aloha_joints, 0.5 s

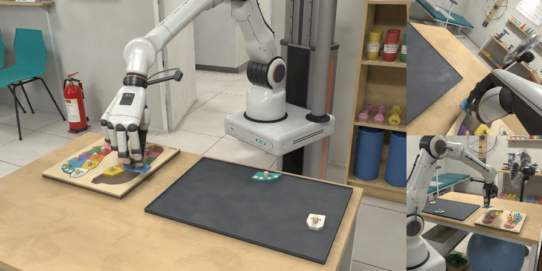R joints -6 21 97 25 40 -68, 697 155 79, 1 1 -100, 78 62 1, 2, tips 22 55 176, 34 78 178, 8 78 177, -14 58 88, -30 57 80. Torso joints 348. Camera 1140 1083 588, -53 -74 -40, -80 60 -4
[-0.097, 0.366, 1.685, 0.441, 0.707, -1.192, 0.01, 0.022, 0.055, 0.176, 0.034, 0.078, 0.178, 0.008, 0.078, 0.177, -0.014, 0.058, 0.088, -0.030, 0.057, 0.080, 0.348]

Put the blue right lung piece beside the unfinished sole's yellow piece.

[-0.015, 0.429, 1.659, 0.502, 0.736, -1.353, 0.00, 0.022, 0.058, 0.175, 0.034, 0.076, 0.177, 0.008, 0.077, 0.177, -0.014, 0.058, 0.088, -0.029, 0.057, 0.080, 0.348]
